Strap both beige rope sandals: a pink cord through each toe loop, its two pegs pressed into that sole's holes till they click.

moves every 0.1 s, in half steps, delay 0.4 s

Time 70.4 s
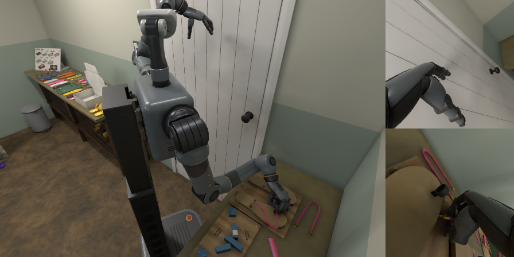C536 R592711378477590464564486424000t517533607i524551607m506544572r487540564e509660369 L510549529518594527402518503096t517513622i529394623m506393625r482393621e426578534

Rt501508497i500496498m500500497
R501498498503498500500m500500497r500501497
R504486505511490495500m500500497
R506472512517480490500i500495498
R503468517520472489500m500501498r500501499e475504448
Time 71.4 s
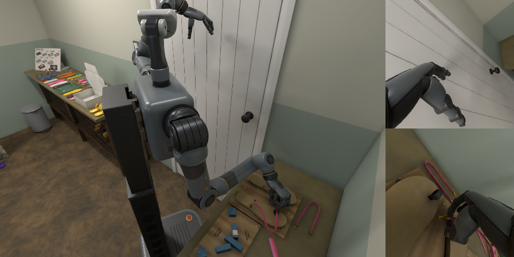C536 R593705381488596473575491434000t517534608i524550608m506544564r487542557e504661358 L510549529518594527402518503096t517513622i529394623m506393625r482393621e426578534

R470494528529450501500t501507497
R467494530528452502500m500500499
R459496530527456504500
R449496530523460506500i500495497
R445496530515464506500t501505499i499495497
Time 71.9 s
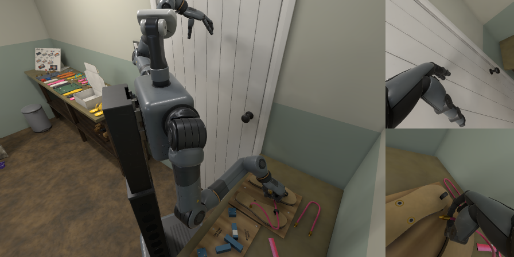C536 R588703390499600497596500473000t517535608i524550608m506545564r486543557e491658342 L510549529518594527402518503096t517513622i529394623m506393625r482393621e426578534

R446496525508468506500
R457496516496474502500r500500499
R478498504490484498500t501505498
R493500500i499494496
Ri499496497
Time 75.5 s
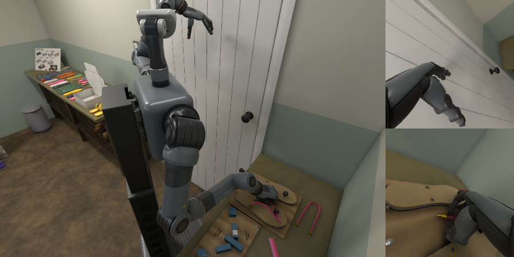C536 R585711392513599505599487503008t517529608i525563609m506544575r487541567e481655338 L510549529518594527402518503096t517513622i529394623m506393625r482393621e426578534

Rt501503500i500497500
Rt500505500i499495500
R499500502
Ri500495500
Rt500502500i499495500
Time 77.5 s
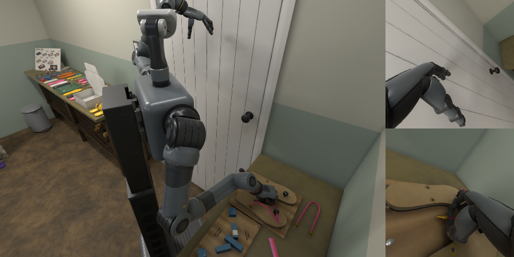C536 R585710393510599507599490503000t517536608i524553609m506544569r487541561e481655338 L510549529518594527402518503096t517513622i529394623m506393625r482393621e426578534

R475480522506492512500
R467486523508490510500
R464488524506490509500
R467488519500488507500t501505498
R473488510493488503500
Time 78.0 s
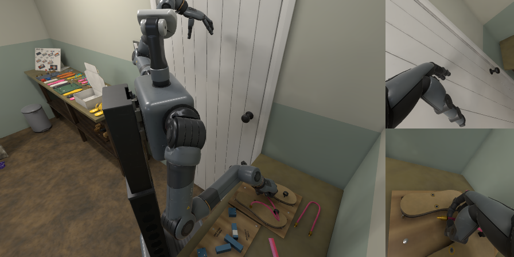C536 R580704398498599512600501510000t517535608i524553609m506544567r487542560e484655335 L510549529518594527402518503096t517513622i529394623m506393625r482393621e426578534

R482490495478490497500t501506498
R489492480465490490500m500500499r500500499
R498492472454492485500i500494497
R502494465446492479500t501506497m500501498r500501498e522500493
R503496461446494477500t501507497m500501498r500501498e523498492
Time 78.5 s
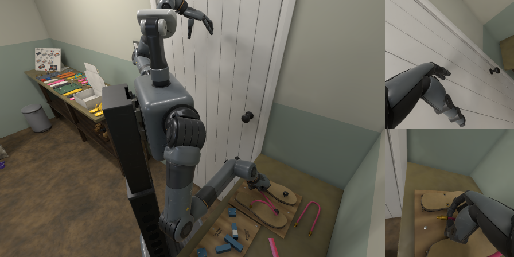C536 R572701401493600506598505520000t517535608i524553609m506544567r487542560e484654333 L510549529518594527402518503096t517513622i529394623m506393625r482393621e426578534

R504500459447496478500t501508497i500493496
R504504459448500480500m500500499
R502506462451504480500t501507497m500500499r500500499
R502504477468504487500t500505498i499496498
R501502491t500504498m500500501r500500501
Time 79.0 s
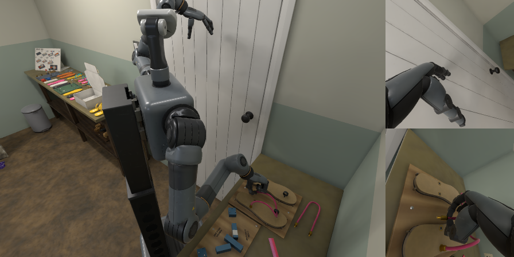C536 R573699390513591459597497525000t517536608i524553609m506545565r486543557e489653331 L510549529518594527402518503096t517513622i529394623m506393625r482393621e426578534

Rm500499502r500499502
Rm500499503r500499503
hold
hold
Rm500500501
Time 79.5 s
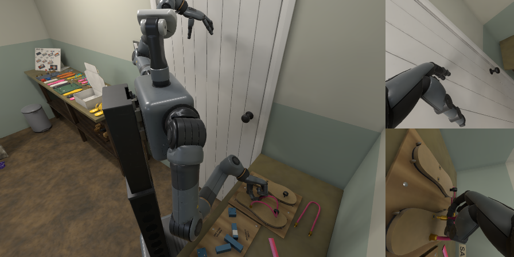C536 R574700383520576438597494524000t517535608i524553610m506545565r487542558e491654333 L510549529518594527402518503096t517513622i529394623m506393625r482393621e426578534

R504504498
R506506495
R507506493
R506506495
R505508496
R504508498
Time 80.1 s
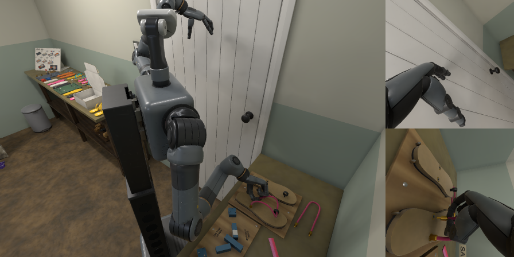C536 R574700383520576439597494524000t517535608i524553610m506544567r487542560e491654333 L510549529518594527402518503096t517513622i529394623m506393625r482393621e426578534

R500506500
R498504503
R497504505
R500500500t501505498
Ri500495497m500500499
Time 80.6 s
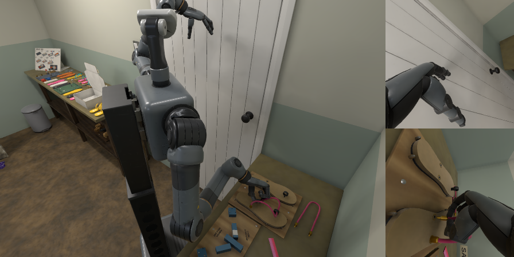C536 R576702382520576439597494524000t517535608i524553610m506544567r487542560e492654333 L510549529518594527402518503096t517513622i529394623m506393625r482393621e426578534

Rr500500499
hold
Rm500500499
hold
R500502500
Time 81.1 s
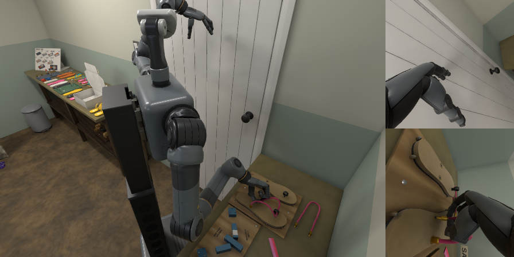C536 R576702382520577439597494524000t516535608i524553610m506544567r487542560e492654333 L510549529518594527402518503096t517513622i529394623m506393625r482393621e426578534

R499502502
R498502503m500500501r500500501
R500500500
hold
Rr500500499
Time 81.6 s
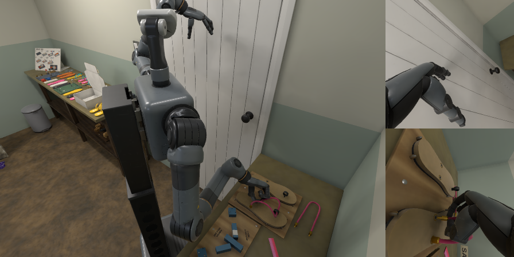C536 R576702382520576439597494524000t516536608i524553609m506544566r487542559e492654333 L510549529518594527402518503096t517513622i529394623m506393625r482393621e426578534

Rm500500499
hold
hold
hold
hold
R498500503m500500501r500500501
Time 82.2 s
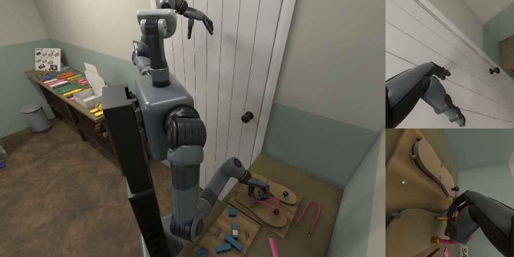C536 R576702382520577439597494524000t516536608i524553609m506544566r487542558e492654333 L510549529518594527402518503096t517513622i529394623m506393625r482393621e426578534

R497500505
R495500504i500496498
R495502504
R495504504t502505498i500495497
R501500498t502506497i500494496m500501498r500501499
Rr500501498
Rt502506498m500501498
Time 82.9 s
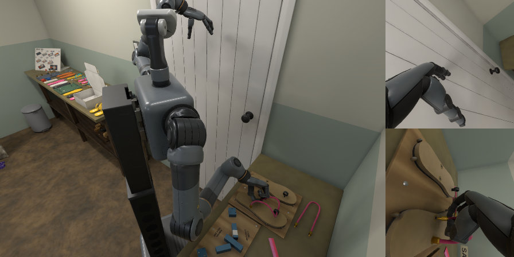C536 R575702383520577439597494524000t516536608i524553610m506544567r487542559e491654333 L510549529518594527402518503096t517513622i529394623m506393625r482393621e426578534

Rm500500498
Rr500500499
hold
R500500500t502504499i500496498m500500501
R499500502m500500502r500500501
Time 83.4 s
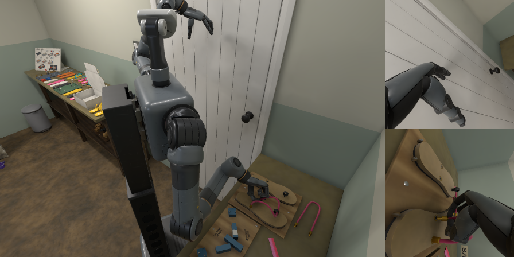C536 R575702383520576439597494524000t516536607i524553609m506545563r486542557e491654333 L510549529518594527402518503096t517513622i529394623m506393625r482393621e426578534

R498502503m500500503r500499502
R497502505
R497502505m500499502r500499502
R498502503
R499504502
hold
Rt502505498i500495497m500500499
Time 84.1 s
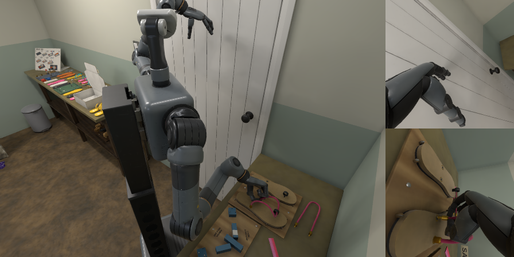C536 R574703384520576439597494524000t516536608i524553609m506544567r487541559e491655334 L510549529518594527402518503096t517513622i529394623m506393625r482393621e426578534

Rt502506498i500494497m500501498r500501499
Rt502506497r500501498
R497502500496500495500t502507497i499493496m500501498
R493500503486498488500m500500498r500501498
R491500506483496483500
R491500506484496484500m500500499
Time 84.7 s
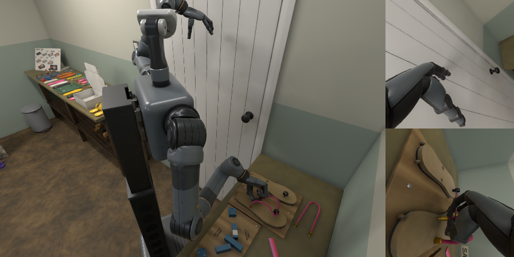C536 R574703384520576439597494524000t516536608i524553609m506545566r487542559e491655334 L510549529518594527402518503096t517513622i529394623m506393625r482393621e426578534

R489500505488496486500
R489500505492494490500
R491500506499494494500
R490502503501494496500
R490502503503494495500
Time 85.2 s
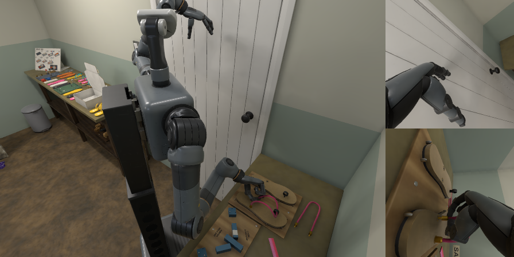C536 R573702385531565430595484528000t516536607i524553609m506545564r486543557e492655335 L510549529518594527402518503096t517513622i529394623m506393625r482393621e426578534

R489502505503494495500
R490502503
R494502501500498500500
hold
hold
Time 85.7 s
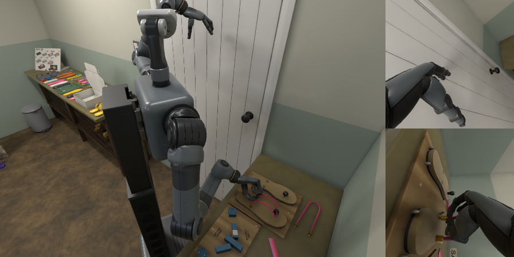C536 R571701387538564433592479532000t516536608i524553609m506545564r486543557e491654332 L510549529518594527402518503096t517513622i529394623m506393625r482393621e426578534

R497504498
R497510498
R496514499
R496514499
R495516497
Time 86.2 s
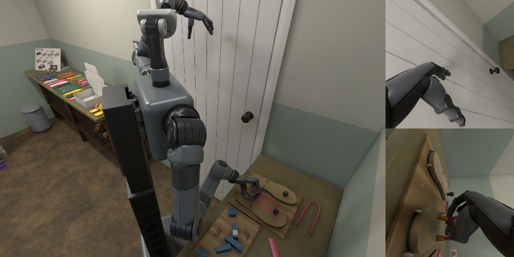C536 R571701387539564433592478533000t516536608i524553610m506545564r486543557e491654332 L510549529518594527402518503096t517513622i529394623m506393625r482393621e426578534

R496518495
R496518495
R497520493
R497522493
hold
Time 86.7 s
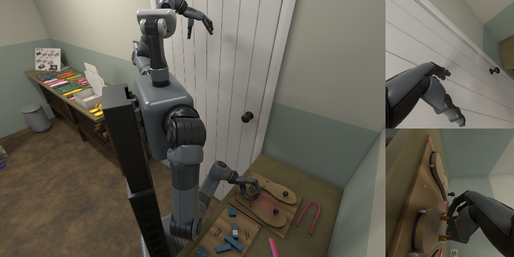C536 R570703387540563434592477533000t514538606i525554609m506545564r486543557e491654333 L509549529518594527402518503096t517513622i529394623m506393625r482393621e426578534

R497520493
hold
hold
hold
R497520490
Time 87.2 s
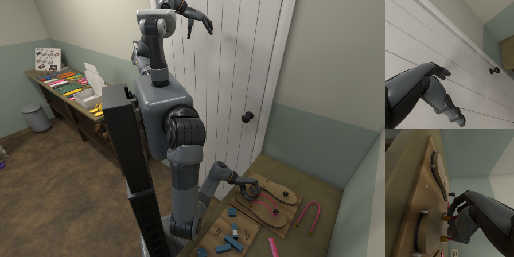C536 R570703387540564434592477533000t513539605i525555610m506545564r486543557e491654333 L509549529518594527402518503096t517513622i529394623m506393625r482393621e426578534

R496522488
R496524488
R496524488
R495524487
R495526487
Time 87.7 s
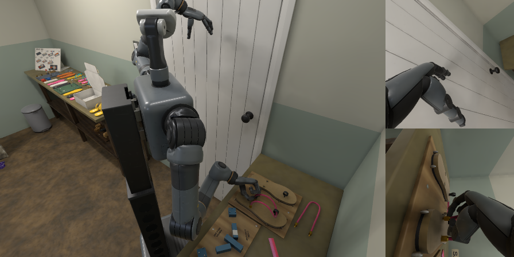C536 R570704387540564434592477533000t512539605i525555610m506545564r486543557e491654333 L509549529518594527402518503096t517513622i529394623m506393625r482393621e426578534

R498524486498500503500
R501518488
R500516493
R499520494
R496522495
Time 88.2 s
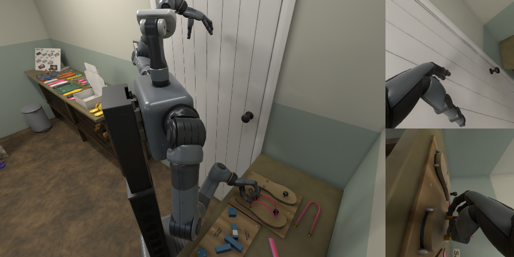C536 R570706386540564434592478533000t515537607i525557610m506545564r486543557e491654332 L510549529518594527402518503096t517513622i529394623m506393625r482393621e426578534

R495524497
hold
R495526494
hold
hold
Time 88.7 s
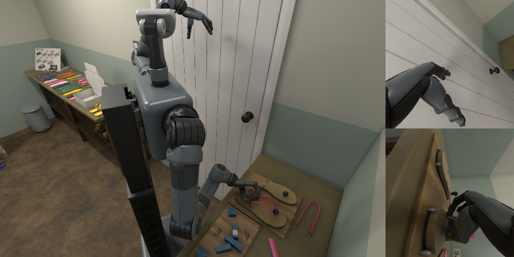C536 R570706386540563434591477533000t515537607i525556609m506545564r486543557e491654333 L509549529519594527402518503096t517513622i529394623m506393625r482393621e426578534

hold
R496520492
R497514493t503504499i499492497m500500502r500499501
R497508493t503499500i500499498m500500506r500499505
R497502493t502495501i500505500m500499510r500496507
R500496493t502494501i501506500m500499508r500498507
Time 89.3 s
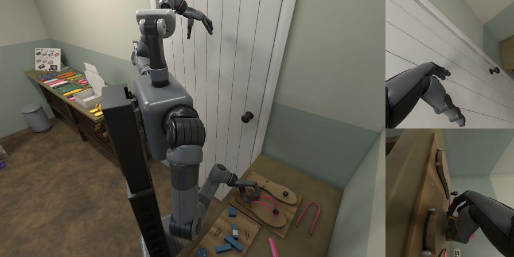C536 R570706386540564434591477533000t515537607i525556609m506545564r486543557e491654333 L509549529518594527402518503096t517513622i529394623m506393625r482393621e426578534

R502490494t501494501i501505500m500500505r500499507
R502486497t500497500i500503499m500500504
R504484498i500501500r500500502
R504486498
R504488498i500499500
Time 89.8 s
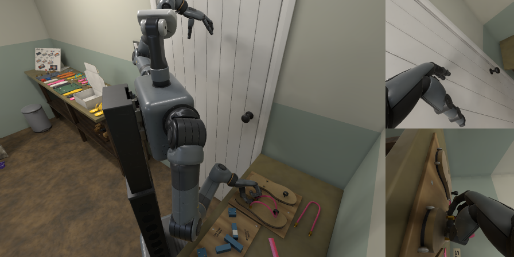C536 R570705386539564434592479533005t517531608i525562609m506544573r487540565e490654332 L510549529518594527402518503096t517513622i529394623m506393625r482393621e426578534

Rm500500499
hold
R500500500
hold
Rt500502500i500497500
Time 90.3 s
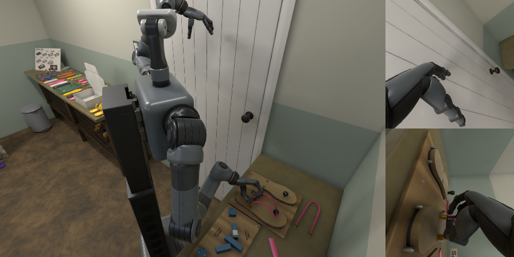C536 R571702385539564434592479533007t517530607i525562609m506544576r487540567e490653331 L510549529518594527402518503096t517513622i529394623m506393625r482393621e426578534

Rt500504500i500495500
R499498502t500504500
Rt500504500i500495500
Rt500503500i500495500
R500500500t500503500i500495500
Rt500503500i499495500
Rt500504499i500499499
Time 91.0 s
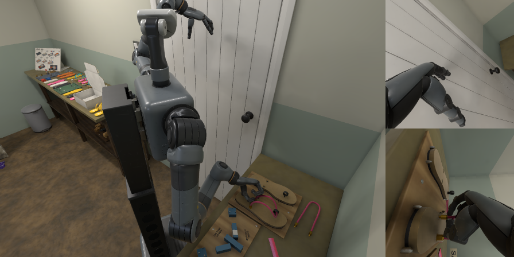C536 R571701385539564434592479533001t517533608i525558609m506544575r487540567e490653331 L510549529518594527402518503096t517513622i529394623m506393625r482393621e426578534

Rt500505499
Rt500502499i500496498
Rt501504498i500493497m500500498r500501498
Rt501506497i499491496m500500497r500500497
Rr500500497
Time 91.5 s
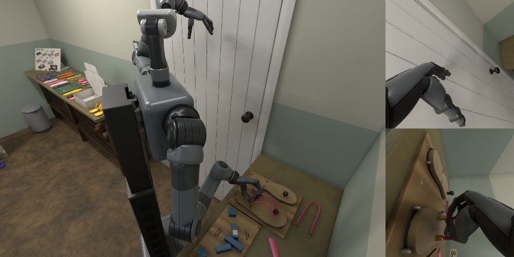C536 R571701385539564434592479533000t517536608i525556610m506544575r487540567e490653331 L510549529518594527402518503096t517513622i529394623m506393625r482393621e426578534

Rm500500497r500500497
Rt500504498i499495497m500500497r500500497
R500506500t500503499i500496498m500500497r500500497
R500512500m500500497r500500497
R500514500m500500497r500501498
R498516499t501503498i499495497
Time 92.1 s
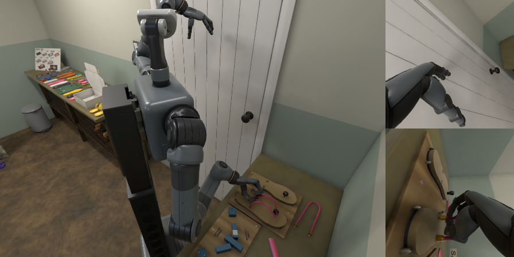C536 R571701385539564434592479533000t518536608i525554609m506544571r487540563e490653331 L510549529518594527402518503096t517513622i529394623m506393625r482393621e426578534

R498516499t502504498m500501498r500501498
R498518499i500494497m500501498
R500518497t503505499i499493497m500500498r500501498
R498518496t504505499m500500498r500501498
R498518496m500500498
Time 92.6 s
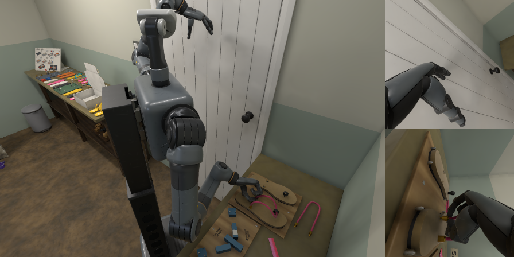C536 R571703386539564434592478533000t515537607i525554609m506544567r487541560e491654332 L509549529518594527402518503096t517513622i529394623m506393625r482393621e426578534

R498520496r500501499
R498520496
R498520496
hold
hold
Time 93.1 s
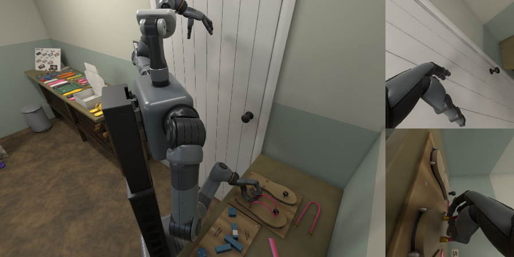C536 R571704386540564434592477533000t513538606i525554609m506545564r486542557e491654332 L509549529518594527402518503096t517513622i529394623m506393625r482393621e426578534

hold
R497520493
R499522494
R499522494
R501522496
R501522496
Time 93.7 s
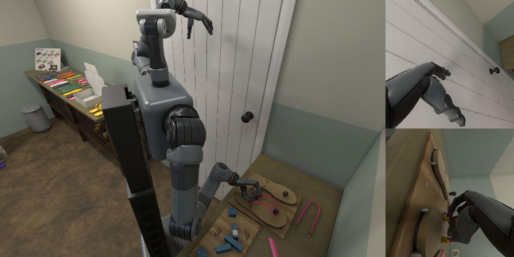C536 R571704386540564434592477533000t512538605i525554609m506545564r486543557e491654332 L509549529518594527402518503096t517513622i529394623m506393625r482393621e426578534

R502520494
R502516494
R500520493
R499522494
R499524494
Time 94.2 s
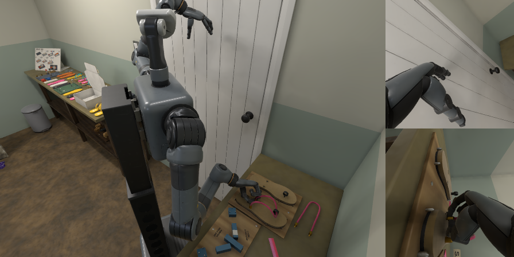C536 R571706386539564434592478533000t514535607i525554609m506545564r486543557e491654333 L509549529518594527402518503096t517513622i529394623m506393625r482393621e426578534

hold
hold
R501518496t504506498i500494497m500500501
R501514496t504502499i500499499m500499505r500498504
R502508497t503498500i500504500m500501507r500498507
R501502498t503497501i501506501m500500509r500500507
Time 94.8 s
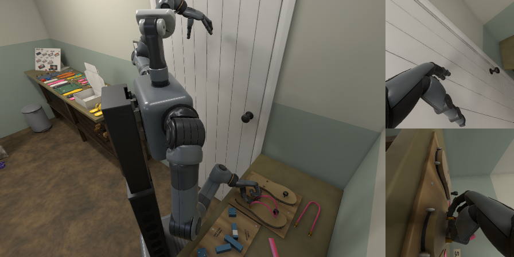C536 R571706386540564434591477533000t514535607i525554608m506545564r486543557e491654333 L509549529519594527402518503096t517513622i529394623m506393625r482393621e426578534

R503494500t502497501i501506502m500500508r500500506
R503488500i500505502m500500507r500499504
R503484500t500499500i500502500m500500505
R501486498i500500499m500500503
R501492498i500499500
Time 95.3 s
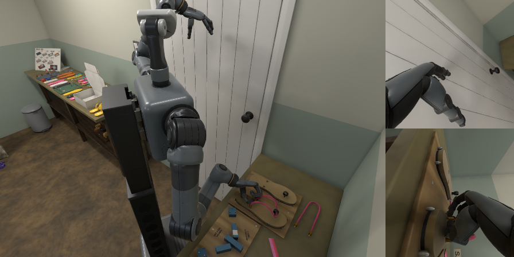C536 R571706386539564434592479533003t517533607i525560609m506544572r487542564e491654333 L510549529518594527402518503096t517513622i529394623m506393625r482393621e426578534

hold
R500500500
Rm500500499
Rt500502500i500497499
Rt500505500i500495499m500500498
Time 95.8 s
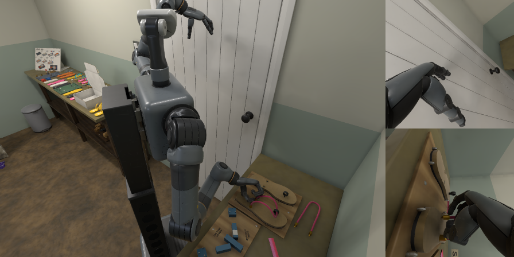C536 R571703386539564434592479533004t517531607i525561609m506544577r487540567e490654332 L510549529518594527402518503096t517513622i529394623m506393625r482393621e426578534

Ri500495500
Ri500495500
Rt500500501i500501500
Rt501505497i500494496m500500498r500500499
Rt502513493i499487492m500500497r500500497
Rt503518489i499482488
Rt503517490i499483489m500500497r500500497
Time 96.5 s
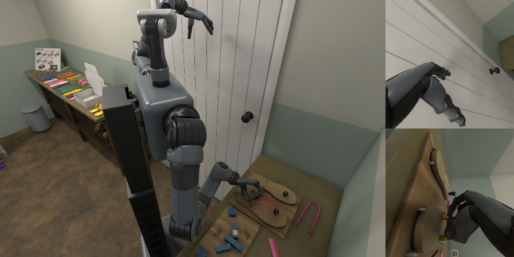C536 R571703386539564434592479533000t517535608i525557609m506544575r487540567e490654332 L510549529518594527402518503096t517513622i529394623m506393625r482393621e426578534

Rm500500497r500500497
Rt503515492i499485491m500500497r500500497
Rt503511495i499489494m500500497r500500497
Rt502507497i499492496m500500497r500500497
R500502500m500500497
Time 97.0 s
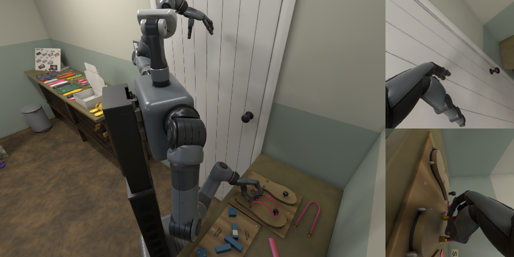C536 R571703386539564434592479533000t516537607i525555608m506544571r487540563e490654332 L510549529518594527402518503096t517513622i529394623m506393625r482393621e426578534

R500508500m500500497r500501497
R498512499t502509496i499491495m500500497
R498518496t503511495i499489494
R498522496t504513494i499488493m500501498r500501499
R496522495t505514494i499486492r500502499
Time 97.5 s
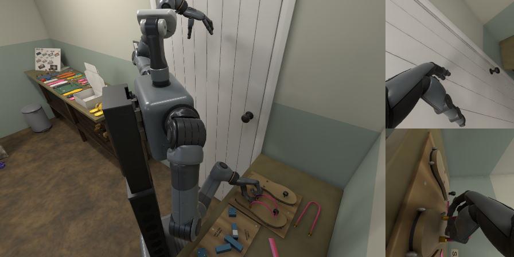C536 R571703386539564433592478533000t516536607i525555608m506544566r487540558e490654332 L510549529518594527402518503096t517513622i529394623m506393625r482393621e426578534

R497522493t507515493i499485490
R497524493t507516492i499483489
R497524493
R497522493
R497522493
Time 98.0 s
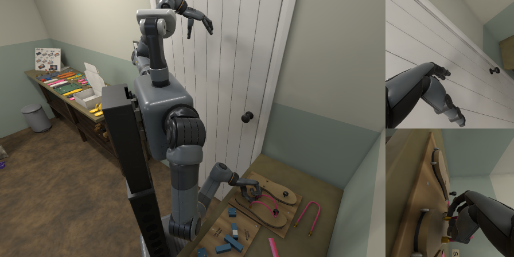C536 R571705386540564434592477533000t512539605i525555608m506545564r486543556e490654333 L509549529518594527402518503096t517513622i529394623m506393625r482393621e426578534

R497524490
R497526490
R497526490
R499524492
R497524490
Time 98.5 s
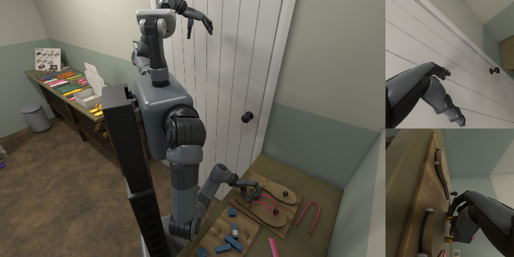C536 R571706386540564434591477533000t509541603i525555608m506545564r486543556e490654333 L509549529518594527402518503096t517513622i529394623m506393625r482393621e426578534

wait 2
R496520492
R497516493t507509497i499488493m500500502r500499503
R497512493t505499501i500498498m500500506r500499505
R497508493t504493503i501505501m500497509r500498509
R499504494t504492503i501506501m500499509r500498507
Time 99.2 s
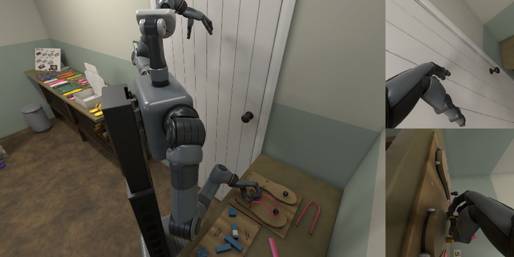C536 R571706386540564434591477533000t510540604i525555608m506545564r486543556e490654333 L509549529518594527402518503096t517513622i529394623m506393625r482393621e426578534

R500498497t506492503i501506502m500500507r500499506
R501492498t505495502i501506502m500501503
R503486500t502499501i500503501
R500484500t500501500i500499500
R500482500
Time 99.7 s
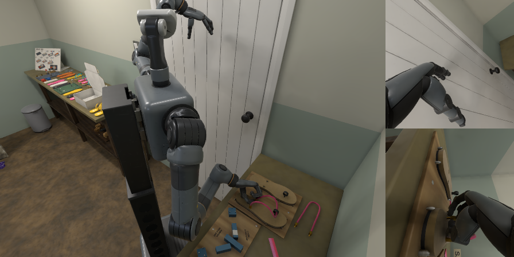C536 R571706385539564434592479533003t515532607i525560608m506543574r487540565e490654333 L510549529518594527402518503096t517513622i529394623m506393625r482393621e426578534

R500482500
R500484500
hold
hold
hold
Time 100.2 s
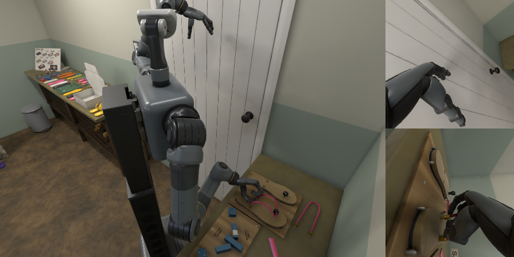C536 R571702386539564434592479533005t517531608i525561609m506544575r487541567e489654332 L510549529518594527402518503096t517513622i529394623m506393625r482393621e426578534

hold
hold
R493494503525494517500t500497500i500502500
R487488505550486533500
R483490507552476537500t500498500i500502500e482452429
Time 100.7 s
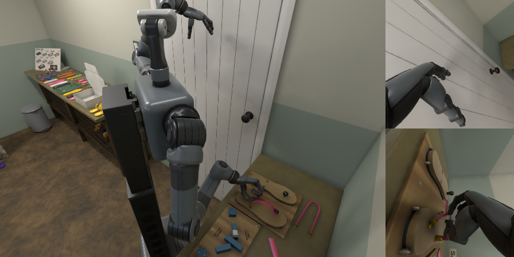C536 R571701386539564434592479533005t517531608i525561609m506544575r487541567e489654332 L510549529518594527402518503096t517513622i529394623m506393625r482393621e426578534

R484496509548466536500e500442420
R489504509542456537500e522432416
R490510510537448538500e550422418
R489512512533444540500e586410426
R489512512527448538500e610406440
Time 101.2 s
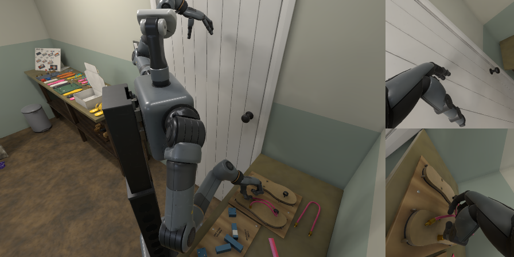C536 R567700388526591468589490544008t517529608i525563609m506544575r487541567e486644317 L509549529518594527402518503096t517513622i529394623m506393625r482393621e426578534

R497506505516468523500e579436470
R501502498506490509500
hold
hold
R501516496500496500500
